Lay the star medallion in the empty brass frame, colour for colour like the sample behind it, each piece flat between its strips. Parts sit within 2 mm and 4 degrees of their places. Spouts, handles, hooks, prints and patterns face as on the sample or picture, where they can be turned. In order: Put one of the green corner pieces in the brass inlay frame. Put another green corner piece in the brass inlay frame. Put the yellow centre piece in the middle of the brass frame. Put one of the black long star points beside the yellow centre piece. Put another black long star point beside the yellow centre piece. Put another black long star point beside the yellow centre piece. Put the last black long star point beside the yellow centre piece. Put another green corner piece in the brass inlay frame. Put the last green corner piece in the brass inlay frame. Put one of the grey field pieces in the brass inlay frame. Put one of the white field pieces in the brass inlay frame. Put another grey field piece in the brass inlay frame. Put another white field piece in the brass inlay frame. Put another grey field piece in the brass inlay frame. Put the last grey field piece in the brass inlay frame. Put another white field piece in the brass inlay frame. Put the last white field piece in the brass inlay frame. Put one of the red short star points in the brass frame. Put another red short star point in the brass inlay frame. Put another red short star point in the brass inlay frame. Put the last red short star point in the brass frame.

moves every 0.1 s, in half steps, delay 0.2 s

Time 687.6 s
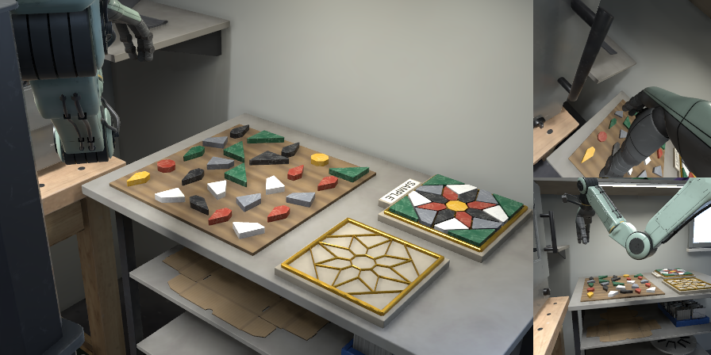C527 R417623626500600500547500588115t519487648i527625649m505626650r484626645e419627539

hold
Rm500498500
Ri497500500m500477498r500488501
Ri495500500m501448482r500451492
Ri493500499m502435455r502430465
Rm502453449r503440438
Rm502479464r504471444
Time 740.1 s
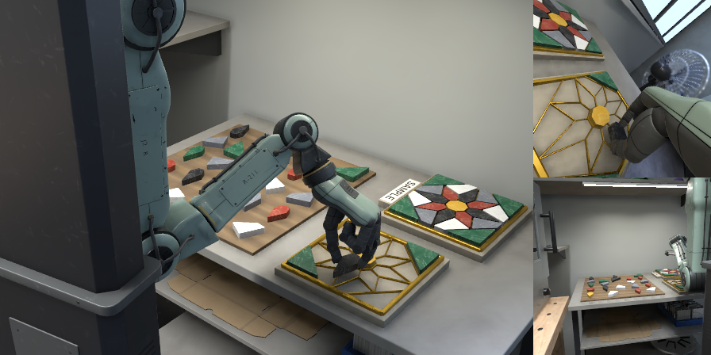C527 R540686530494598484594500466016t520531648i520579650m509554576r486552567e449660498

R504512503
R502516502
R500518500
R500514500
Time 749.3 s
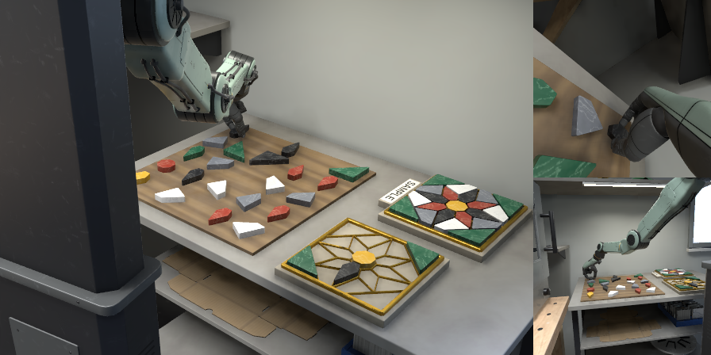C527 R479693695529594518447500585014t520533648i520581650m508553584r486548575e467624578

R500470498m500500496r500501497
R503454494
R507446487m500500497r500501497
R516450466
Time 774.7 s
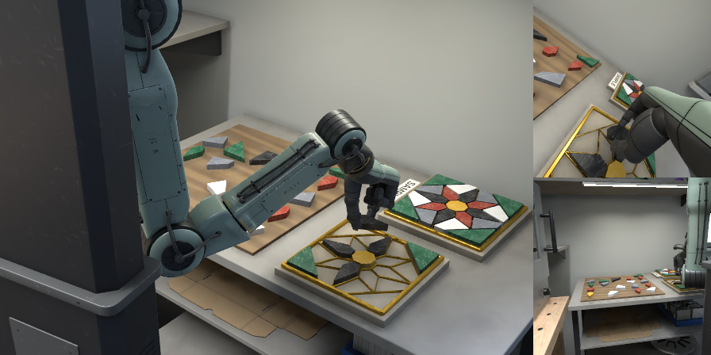C527 R553681548500600501576499565016t519531648i521578650m508554576r486551567e459660503

R525522429498526500500
R519520444498520500500
R513516462498514500500
R508510477498508500500
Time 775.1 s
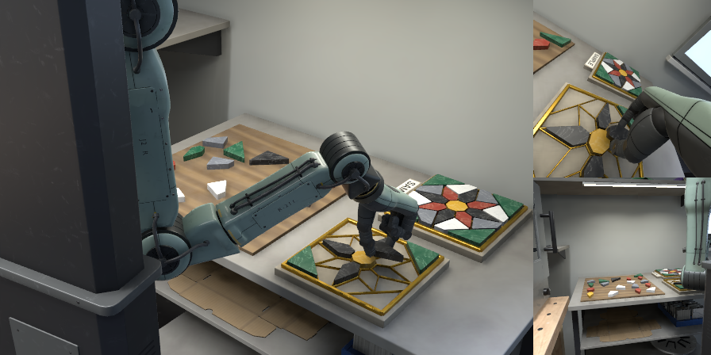C527 R557685534500600501587500550016t520531648i521578650m508554576r486551567e455660501

R504504489
hold
hold
R502500502
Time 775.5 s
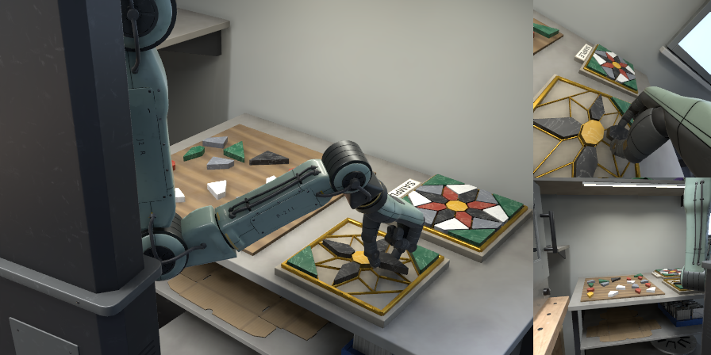C527 R558686532500600500588500548016t520531648i521578650m508554576r486551567e455660501

hold
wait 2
R500506500
R502512500
R500516500
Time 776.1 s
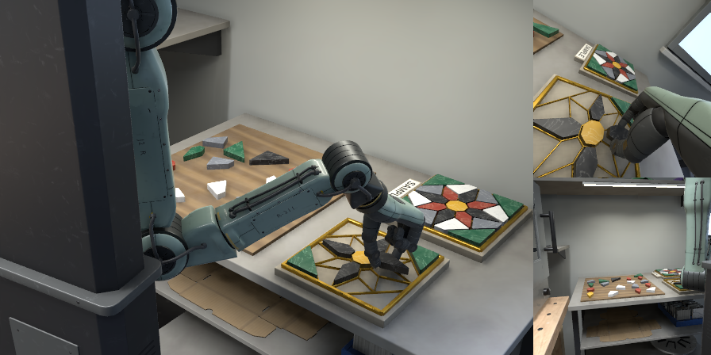C527 R558686532500600500588500548016t520531648i521578650m508554576r486551567e455660501

R500516500
R500512500
R500508502
hold
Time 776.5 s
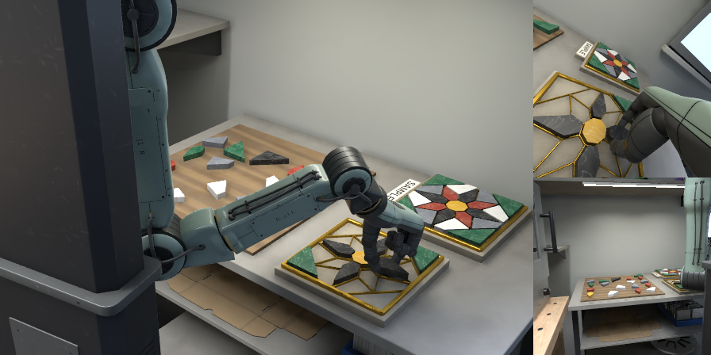C527 R558690532500600500588500548016t520531648i521578650m508554576r486551567e454660501

R500502500
hold
hold
Rt501508498i501493498
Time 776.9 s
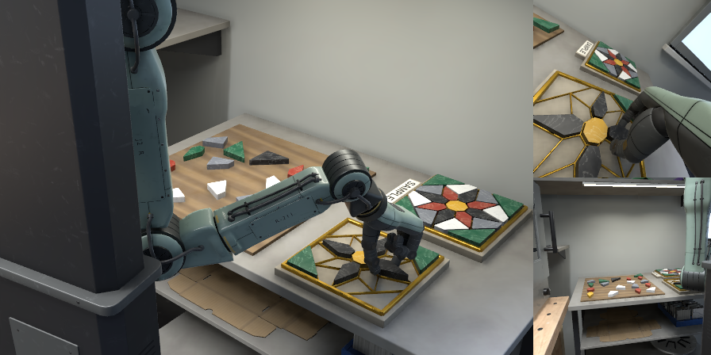C527 R558690532500600500588500548016t520530648i521578650m508554576r486551567e454660501

Rt500503500i500498500
Rt500499500i500501500
hold
Ri500501500
Rt500499500i500501500
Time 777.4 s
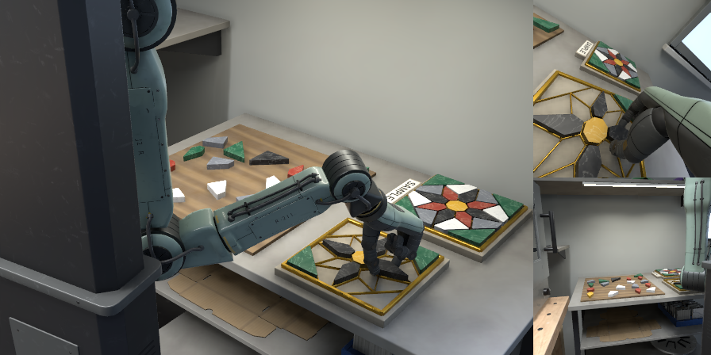C527 R558690532500600500588500548019t520528649i521580650m508554576r486551567e454660501

Rt500497500i499503500
Rt500493500i499508500m500499504r500499503
Rt500491500i499511500m500499507r500497507
Rt500490500i500512500m500500507r500498509
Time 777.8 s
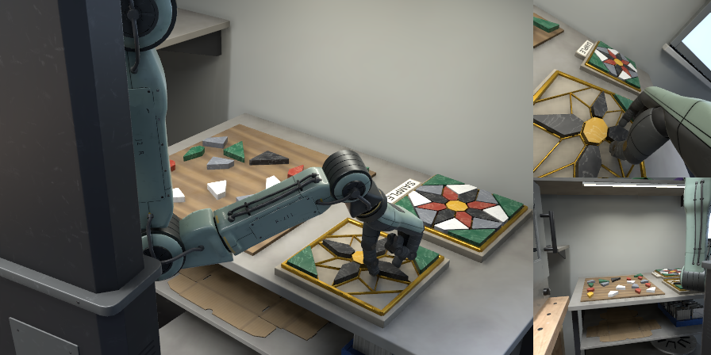C527 R558690532500600500588500548026t520524649i520585650m508553578r486551569e454660501

Rt500490500i500511500m500500507r500498507
Rt500494500m500500507r500500505
Rr500500503
Rm500500503r500500502
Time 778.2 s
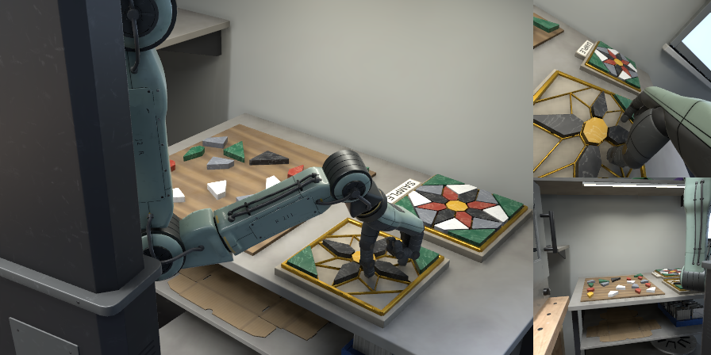C527 R558690532500600500588500548041t520514649i520597650m508553586r487548577e454660501

hold
Rm500500501r500500501
R498496500
R498486500
R500474500
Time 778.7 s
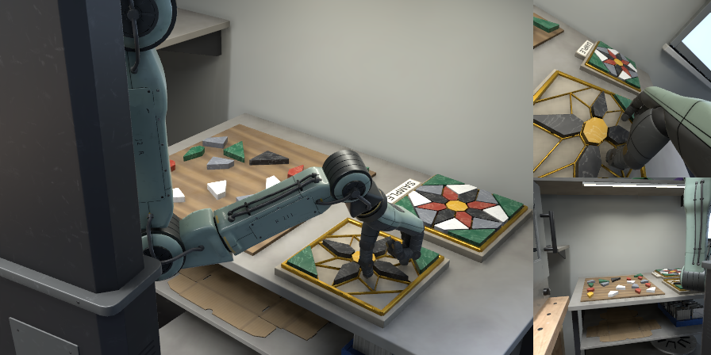C527 R558690532500600500588500548043t520513649i520598650m508553589r487548580e454660501

R501462506498498500500
R499454514498494500500
R497456536496488497500
R495466558494482497500
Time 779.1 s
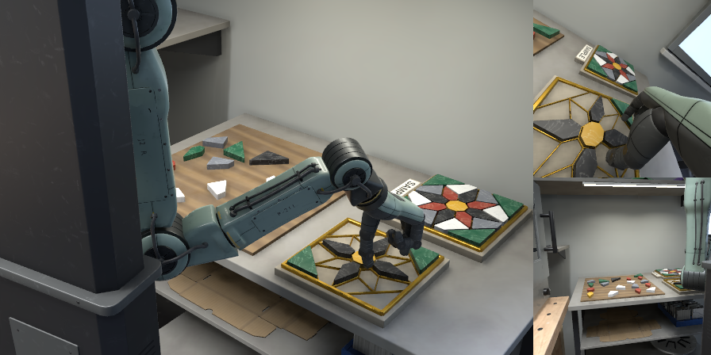C527 R558681534501600499586500551043t520513649i520598650m508553590r487548580e457660502

R495478580494474497500
R492488594495470495500
R493494600493468495500
R491498600493468493500
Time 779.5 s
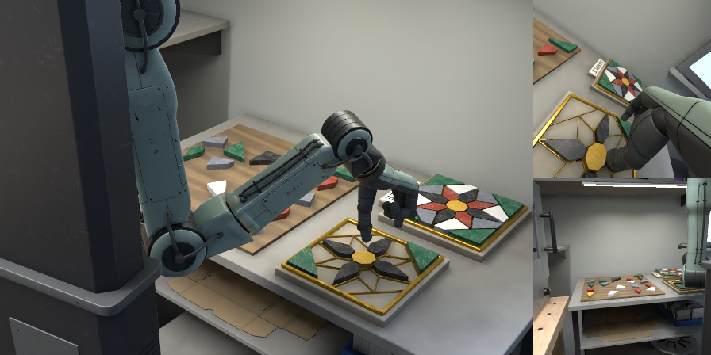C527 R557677550504600495576500565043t520513649i520598650m508553590r487548580e463660504

R491500600495468493500
R491502600497466493500
R491500600497466493500
R491500600498468491500
